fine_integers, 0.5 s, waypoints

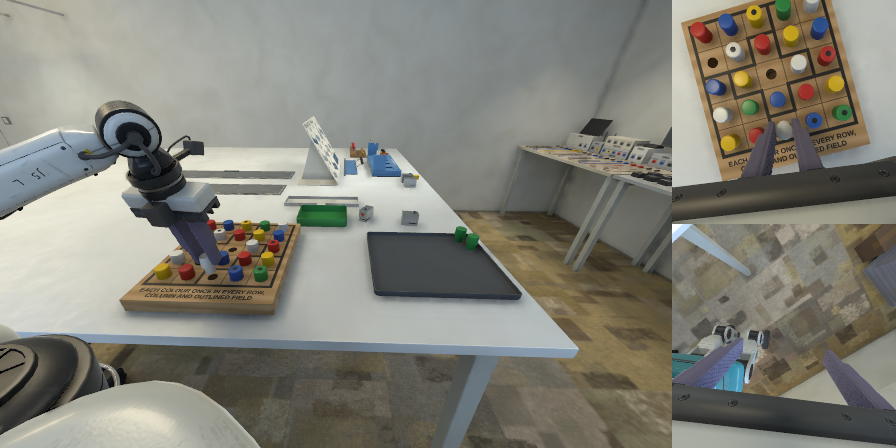R 328 -339 275, 0 0 -100, 0 -100 0, 128. L 246 541 84, 22 15 -97, 58 -81 0, 26. Base. Head 45 28. Camera 135 64 375, 63 62 -46, 70 -71 0
32752,-33866,27472,-31416,-4,-4,12800,24646,54083,8398,-28940,-9319,-3882,2591,0,0,0,7792,4833

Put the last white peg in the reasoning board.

32755,-33874,27472,-31414,-3,-4,12800,24682,54059,6499,-28944,-9313,-3905,1692,-4,4,0,7787,4834
